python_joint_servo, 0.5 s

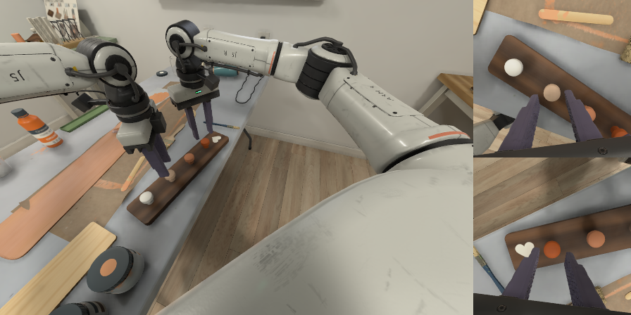R joints 93 26 -85 72 -89 96 -140, 559 -158 92, 1 0 -100, -11 99 0, 42. L joints 109 6 -107 78 -68 80 137, 479 -8 91, 0 0 -100, 94 -33 0, 42. Torso joints 211. Base. Camera 137 -40 437, 57 -34 -75, -51 -86 0
right.servo_j([1.631, 0.454, -1.490, 1.256, -1.557, 1.684, -2.446])
right.gripper.move(0.042)
left.servo_j([1.908, 0.113, -1.871, 1.357, -1.179, 1.402, 2.390])
left.gripper.move(0.042)
torso.move(0.211)
base.move(0.000, 0.000, 0.000)

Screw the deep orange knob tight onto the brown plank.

right.servo_j([1.558, 0.461, -1.520, 1.278, -1.602, 1.609, -2.458])
left.servo_j([1.843, 0.108, -1.923, 1.383, -1.232, 1.318, 2.469])
